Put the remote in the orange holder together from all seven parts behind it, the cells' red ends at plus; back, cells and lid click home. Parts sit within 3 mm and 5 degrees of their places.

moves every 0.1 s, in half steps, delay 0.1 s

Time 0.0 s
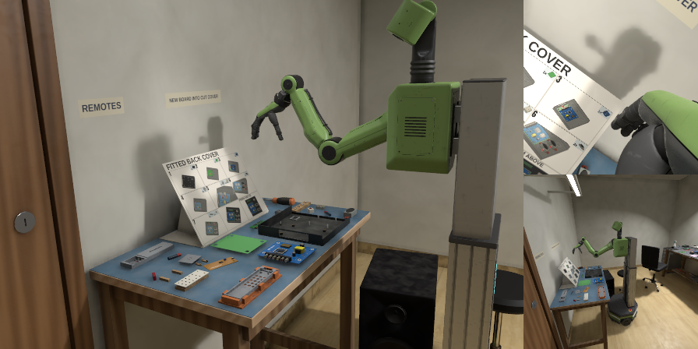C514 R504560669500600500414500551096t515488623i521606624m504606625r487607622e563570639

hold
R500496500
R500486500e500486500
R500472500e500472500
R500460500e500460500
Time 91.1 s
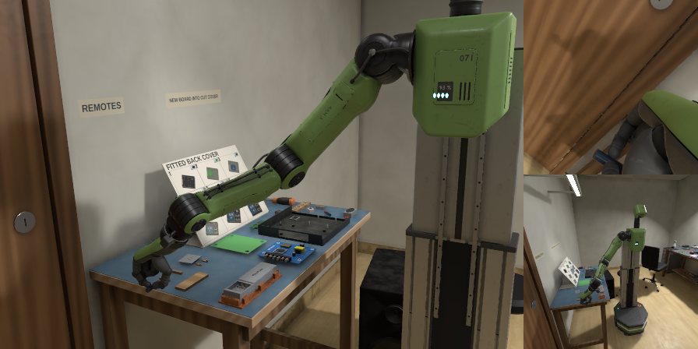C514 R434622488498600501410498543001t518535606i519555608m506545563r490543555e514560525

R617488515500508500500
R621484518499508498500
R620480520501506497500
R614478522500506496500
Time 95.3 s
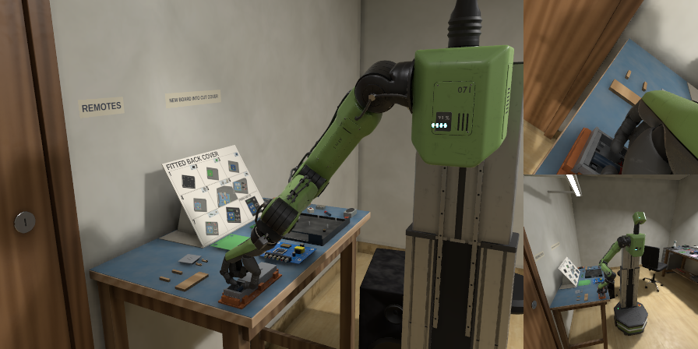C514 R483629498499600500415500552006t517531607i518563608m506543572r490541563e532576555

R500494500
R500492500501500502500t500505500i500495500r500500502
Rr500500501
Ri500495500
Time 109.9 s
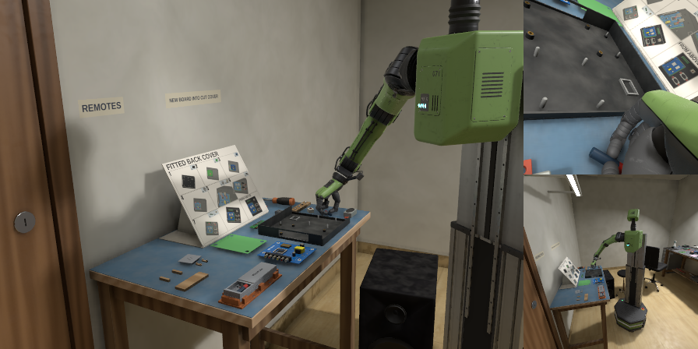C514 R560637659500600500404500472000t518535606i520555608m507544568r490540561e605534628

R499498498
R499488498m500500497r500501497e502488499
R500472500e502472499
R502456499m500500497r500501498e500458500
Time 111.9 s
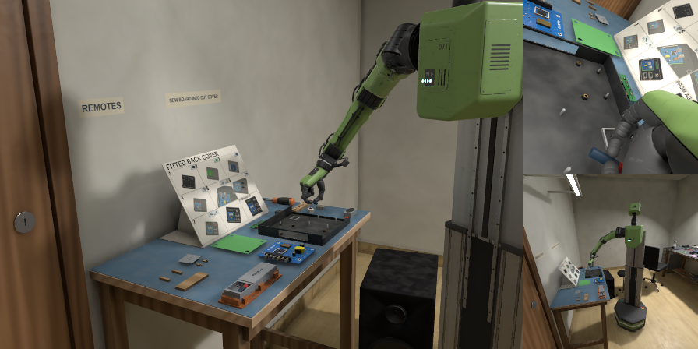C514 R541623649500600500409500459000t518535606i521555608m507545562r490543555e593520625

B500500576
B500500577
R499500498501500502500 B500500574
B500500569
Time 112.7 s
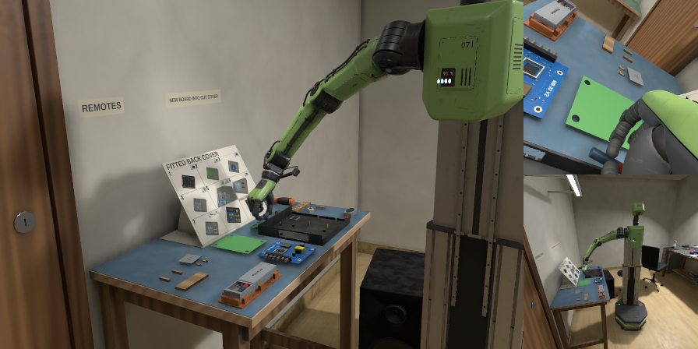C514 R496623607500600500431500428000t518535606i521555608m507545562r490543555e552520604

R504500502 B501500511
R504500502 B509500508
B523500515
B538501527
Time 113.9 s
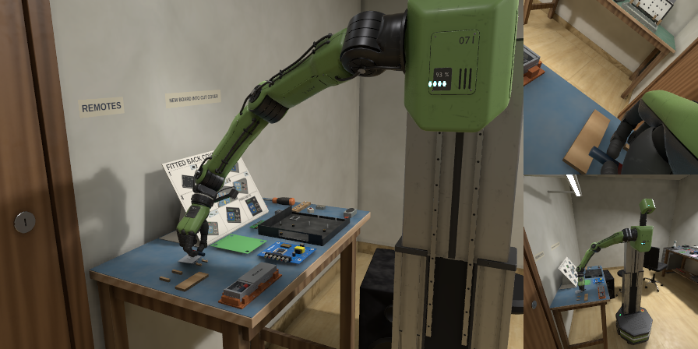C514 R448623531500600500453500412000t519535607i519554608m507545562r490543555e502520542

R506498510
R507498512
hold
hold
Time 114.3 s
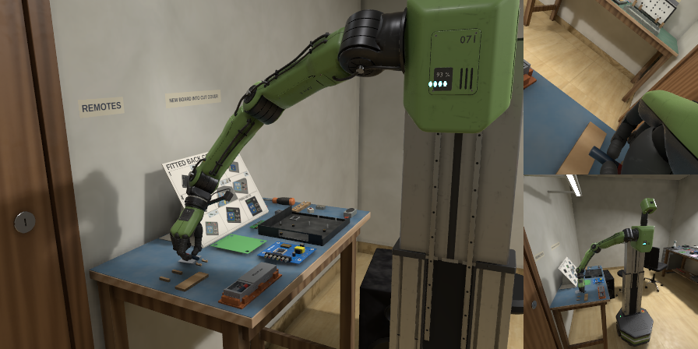C514 R448623531499600500453500412000t519535607i519554608m507545562r490543555e501520540

R498500492
hold
hold
hold
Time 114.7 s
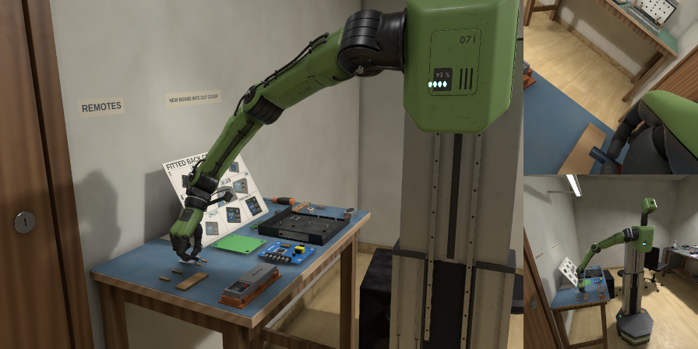C514 R447623530499600500453500412000t519534607i519554608m507545562r490543555e501520540

R489500488502506499500 B500500500
R472500468503514498500
R456498444506526499500
R450496434508534498500
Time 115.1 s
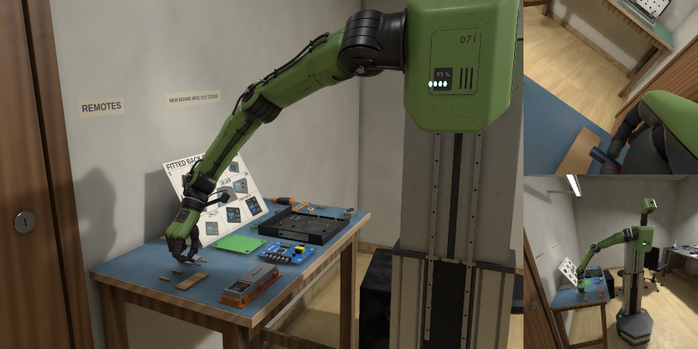C514 R443623524500600502444502417000t519534607i519554608m507545562r490543556e499518539

R452494426506540499500
R463496424504544500500
R479498427503548501500
R493498432498550501500
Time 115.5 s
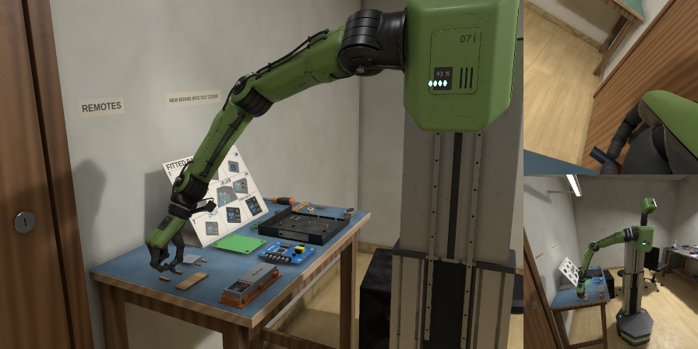C514 R435622509502600506421505438000t519534607i519554608m507545562r490543555e493514535

R513500442497552502500
R529502451495552503500
R546506464495554503500
R559506475494556501500
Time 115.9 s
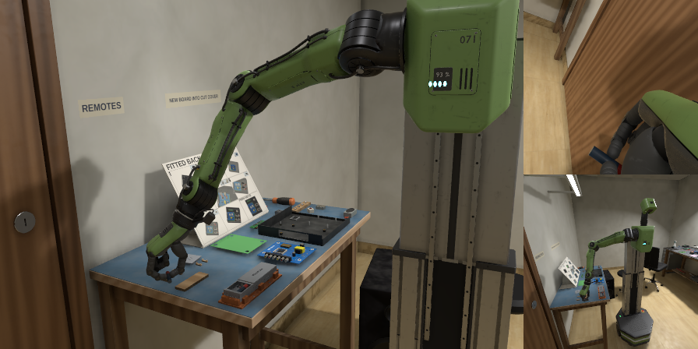C514 R439622499503600502406503467000t519534607i519554608m507545562r490543555e492513535

R573506486494558501500
R583504496497558502500
R595500505498556501500
R602496513500556500500
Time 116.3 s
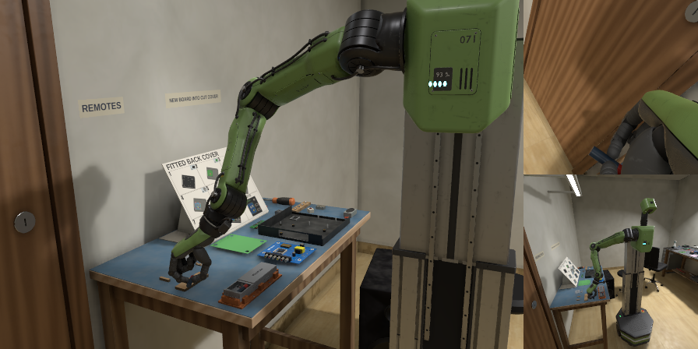C514 R455623496501600497400501508000t519534607i519554608m507545562r490543555e498518538

R603492519503554501500
R600488521504548500500
R583486519504538500500t500507496
R559490514504528500500
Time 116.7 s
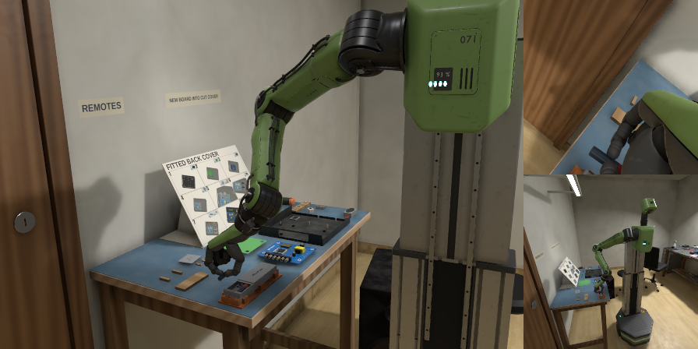C514 R477620500500600498411500546000t519534607i519554608m507545562r490543555e510524545

R532496507
R512500500502504499500
hold
hold
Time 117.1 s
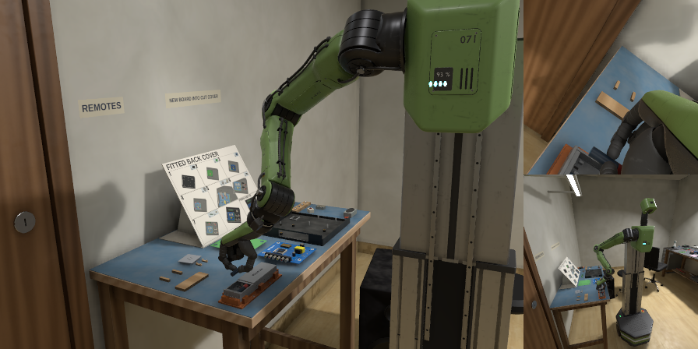C514 R481620501500600500415500552000t519534607i519554608m507545562r490543555e513526545

R497500502500496500500
R495500503500492500500
R495500503
hold
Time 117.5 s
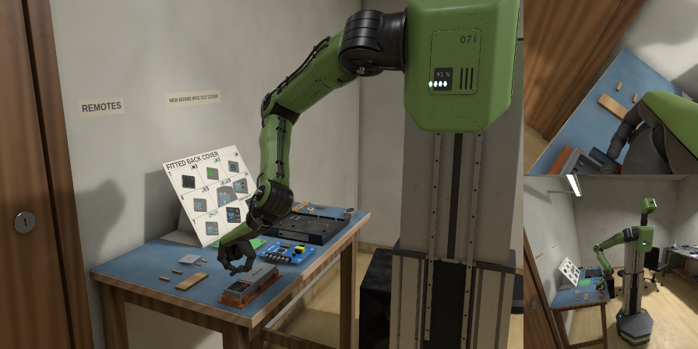C514 R480620501500600500413500549000t519534607i519554608m507545562r490543555e512524545

R500500500500498500500
hold
R502500499500500500500
hold
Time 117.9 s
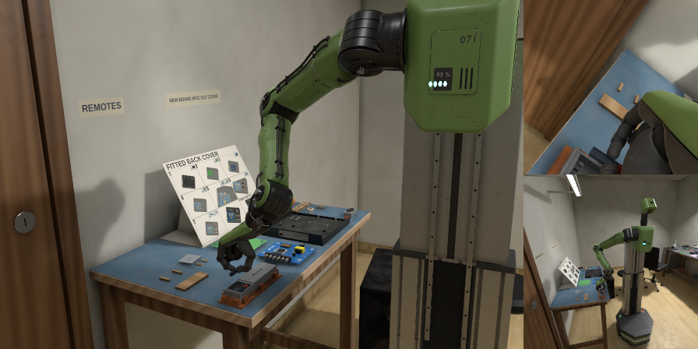C514 R480620502501600500412501548000t519534607i519554608m507545562r490543555e511524545

hold
R500510500e500510500
R500526500e500528500
R500540500e500540500
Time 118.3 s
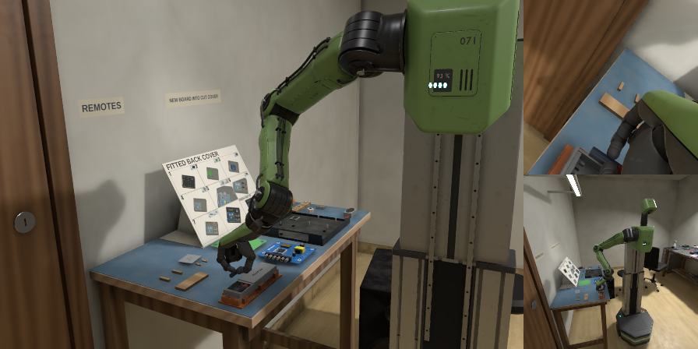C514 R480621501501600500413501549000t519534607i519554608m507545562r490543555e512525545

R500542500e498542501
R502532499e498534501
R502514499
hold
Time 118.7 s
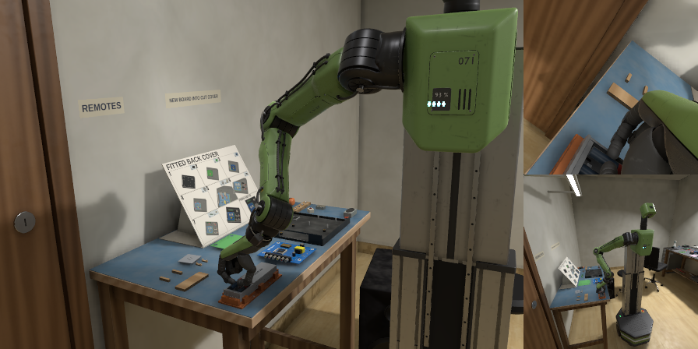C514 R480629501501600500413501549000t519534607i519554608m507545562r490543555e511534545

hold
Rt499504498i500496497
Rt500501500i500499500
Rt500498500i500502500
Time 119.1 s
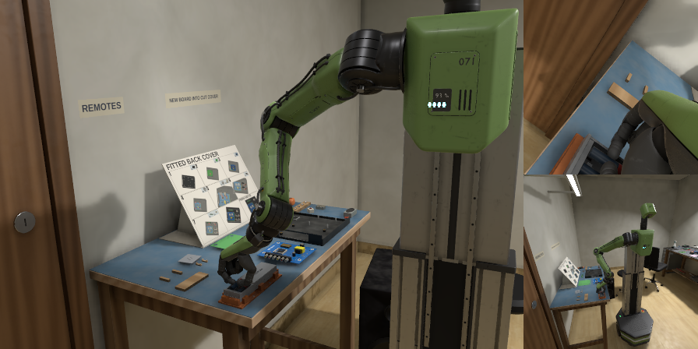C514 R480629501501600500413501549001t518534607i519554608m507545562r490543555e512533545

Rt500497500i500503500
Rt500496500i500504500
Rt500497500i499507500m500499504r500498504
Rt499500500m500498507r500497506
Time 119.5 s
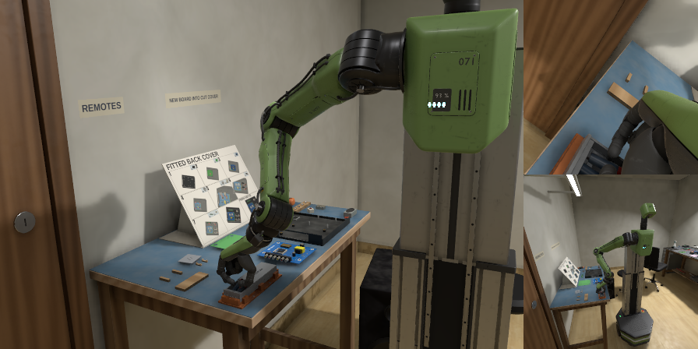C514 R480629501501600500413501549006t518531607i519558608m507545562r490543556e512533545

Rm500498508r500498507
Rm499500506r500499506
Rm499501505r500500504
R500498500r500500503
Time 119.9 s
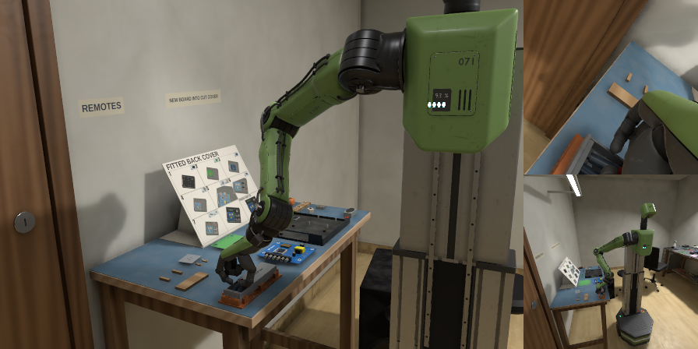C514 R480629501501600500413501549007t518531607i518563608m506543571r490540564e512533545

R500494500m500500502
R500492500501500502500t500505500i500494500
hold
Ri501494500
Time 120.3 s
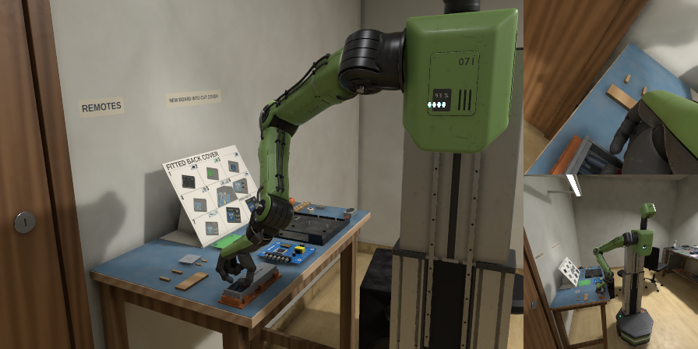C514 R480628502500600500413500549003t518533607i518560609m506543574r490541566e511532545

R502500499i501494499
Ri501494499
Rt500501499i500495499
Rt500503500
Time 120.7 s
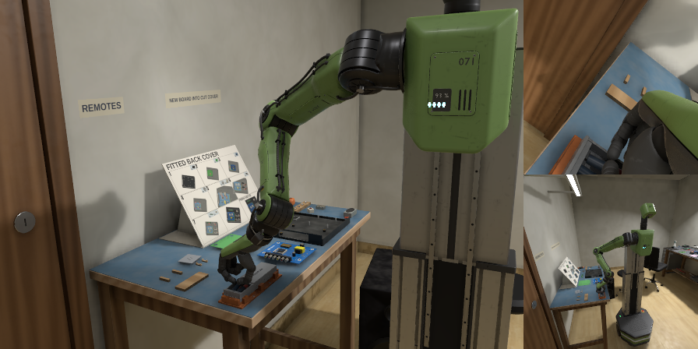C514 R480628501500600500413500549000t518536607i519552608m506543574r490541566e511532545

Rt500503500
Rt500504500i500499500
Rt500505500
Rt500501499i500498499
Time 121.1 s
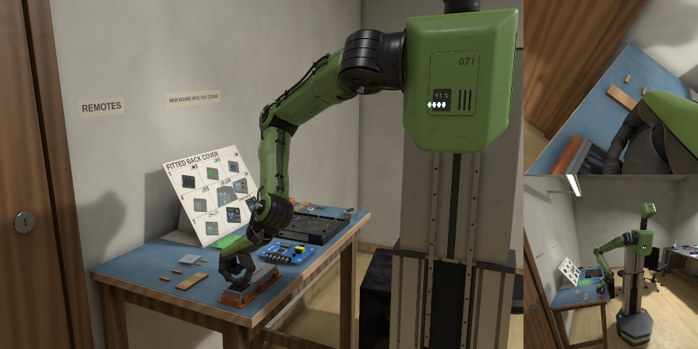C514 R480628501500600500413500549000t518539607i519552608m506543574r490541566e511533545

Rt501502498i501497498m500500499r500500498
Rm500500497r500500497
Rt500502499m500500497r500500497
Rt500502499i500497499m500500497r500500497
R500502500m500500497
R500504500
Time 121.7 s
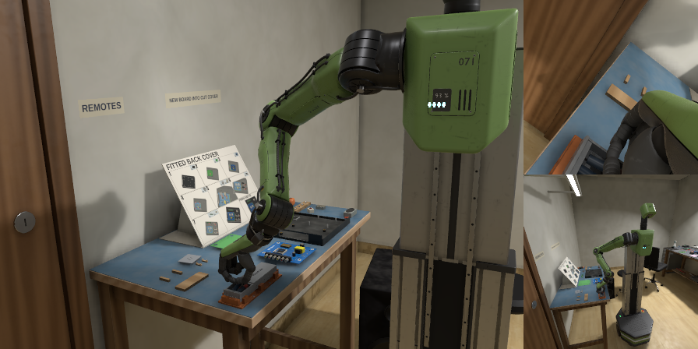C514 R480628501500600500413500549000t518540606i519551608m506543570r490541562e511533545

R500506500r500501499e498504501
R500506500
R500508500t501503499
R498510501t500506497i501495497m500501499r500500499e503508501
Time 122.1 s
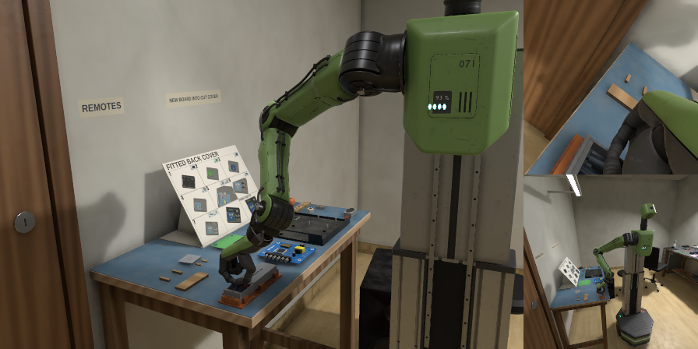C514 R480628501500600500413500549000t518540605i519551607m506543568r490541561e510533545

R498514501t501507497i502493496m500500497r500501498e503510501
R497516502m500500497r500501497e500512500
R495518503m500500497e503512501
R495520503m500501498r500501498e507516500
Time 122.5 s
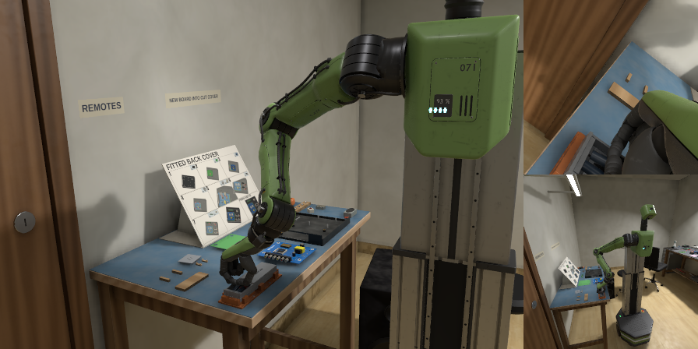C514 R481629501499600500413499548000t518541603i519552605m506544566r490543558e510535545

R496502500m500501498r500501498
hold
Rt501506499
Rm500500499
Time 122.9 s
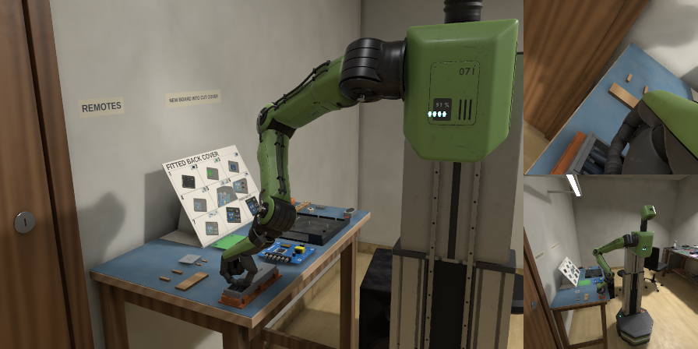C514 R481629501499600500412499548000t517541604i519551606m506545563r490543556e509534545

hold
hold
hold
R497506502
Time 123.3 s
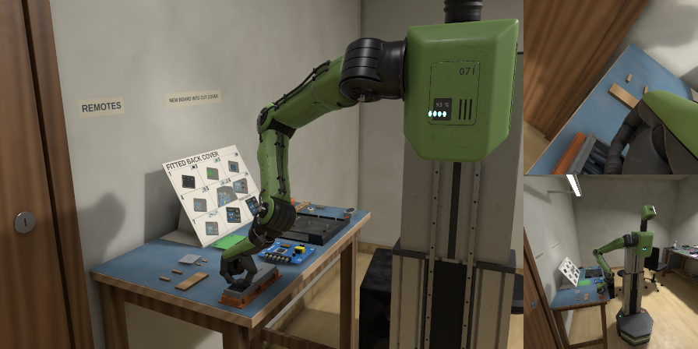C514 R481629501499600500412499548000t517541604i519551606m506545563r490544556e509534545

hold
R497508502
R497510502
R497512502
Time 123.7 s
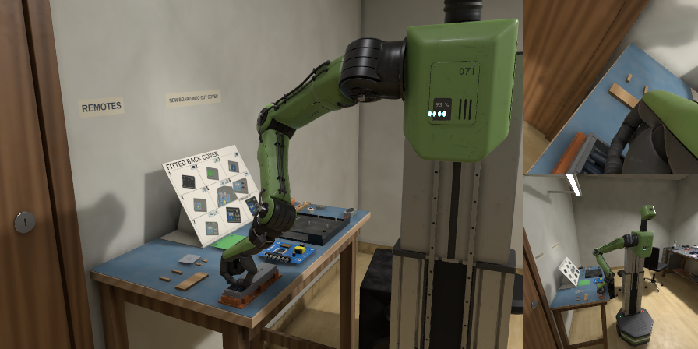C514 R481629501499600500412499548000t517541604i519551606m506545563r490544556e509534545

R495516503
R495518503e503512501
R495520503e500514500
R493524504e503518501
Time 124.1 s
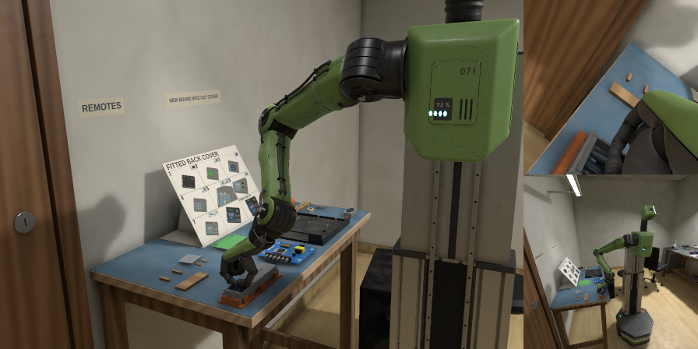C514 R481630500499600500413499548000t518541602i520552605m506545563r490544556e509535545

R493526504e507520500
R493528504i501491500e510522501
R496502500500500500500t501505502e500500500
R494502501
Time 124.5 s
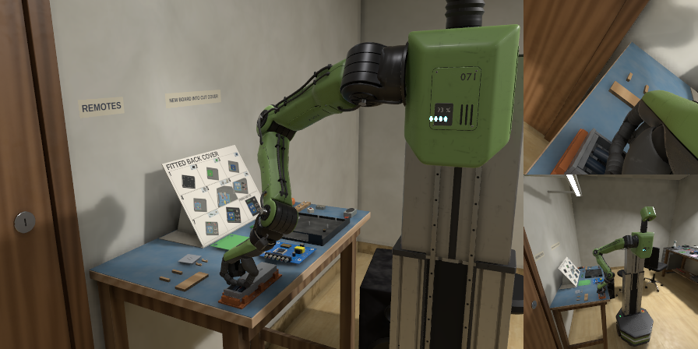C514 R482630500498600501412498548000t518542600i520554603m506545563r490544556e508536545

hold
Rt501506499
hold
R495510503
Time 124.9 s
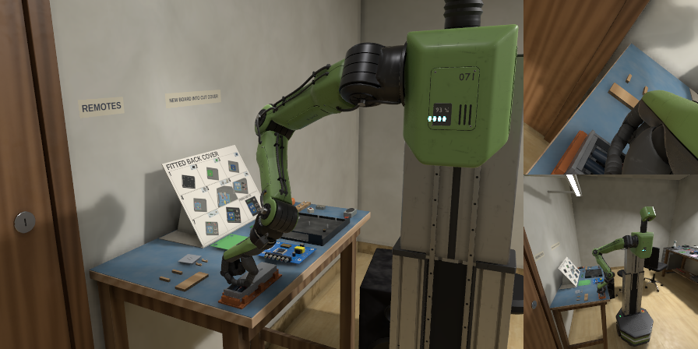C514 R481629500498600501412498548000t517542604i519552606m506545562r490544556e507535545

hold
hold
hold
hold
hold
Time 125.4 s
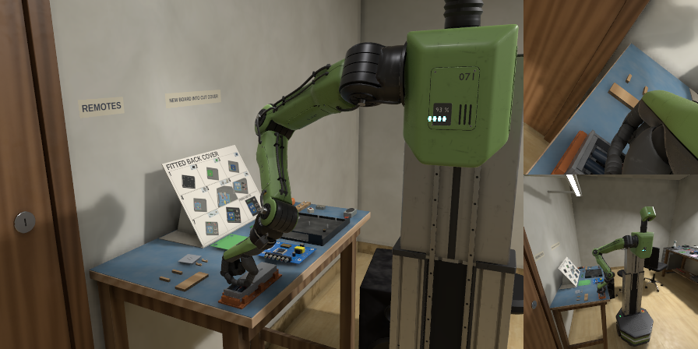C514 R481629500498600501412498548000t517542604i519552606m506545562r490544556e507535545

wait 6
R497508502
R497504502
R497502502
R497502502
R497502502500500500500
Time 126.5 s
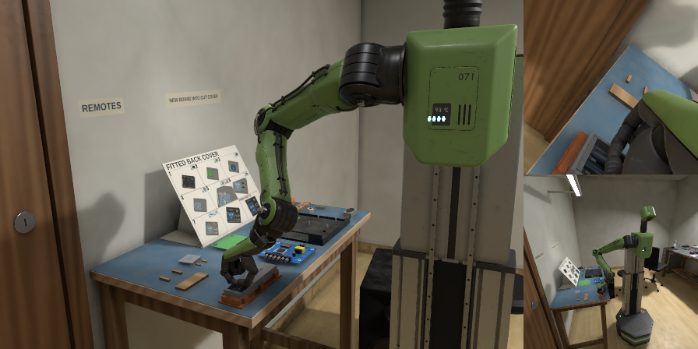C514 R481629500498600501412498548000t517541605i519551607m506545562r490544556e507535545

R497502499
R496502498
R496502498
R496502498
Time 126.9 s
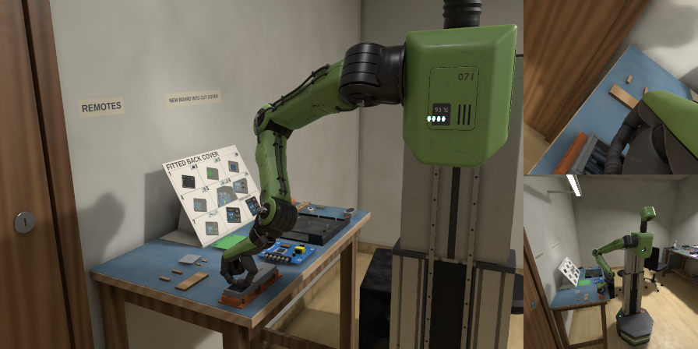C514 R481629500498600500412498548000t517541605i519551607m506545562r490544556e507535545

R496504498
hold
R497502499
R497502499500500500500
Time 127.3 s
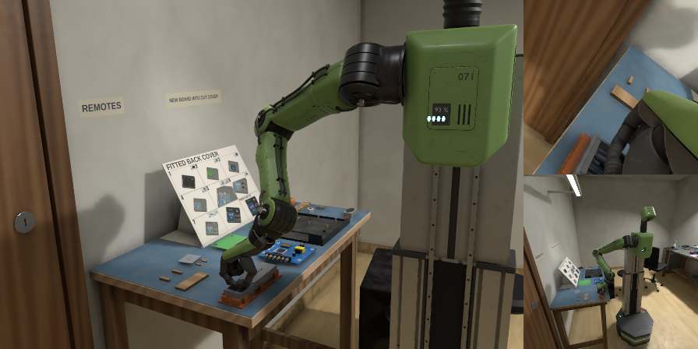C514 R481629499498600500412498548000t517541605i519551607m506545562r490544556e507536545

R497502499
hold
hold
R500500500
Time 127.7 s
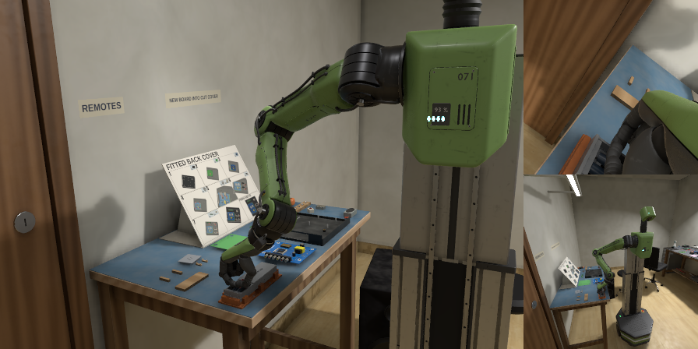C514 R480629499498600500412498548000t517541605i519551608m506545562r490544556e508536545

R498498501t501504498i501496497m500500502r500499501
Rt501496501i500505499m500499507r500498505
Rt500490502i498512500m500497508r500498506
R501498502t500488503i498512500m500499508r500499505
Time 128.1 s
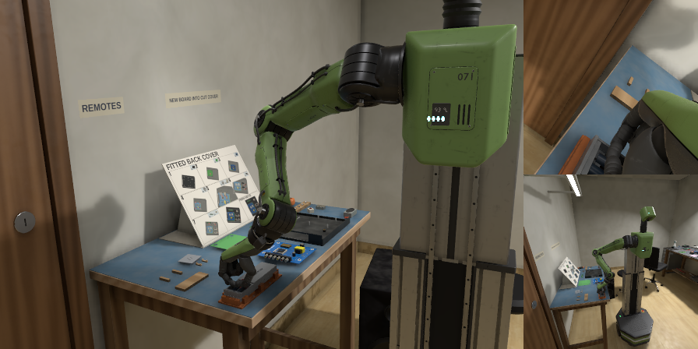C514 R480629499497600500412497548000t517541605i519552607m506544565r490542558e507536545

R503498505r500499505
R507500508t500496499m500501504r500499504
R509502511m500501502r500499503
R508502514501500497500t500500499
